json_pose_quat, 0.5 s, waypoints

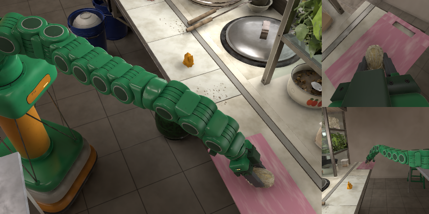R 1077 -67 851, 66 3 -75, 6 -100 1, 44. Camera 969 -600 1713, -24 60 -76, 93 37 0
{"arm": {"position": [1.077, -0.067, 0.851], "rotation": [0.005, -0.934, -0.028, -0.356], "gripper": 0.044}}

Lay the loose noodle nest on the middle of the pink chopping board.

{"arm": {"position": [1.084, -0.067, 0.834], "rotation": [0.006, -0.934, -0.028, -0.357], "gripper": 0.043}}
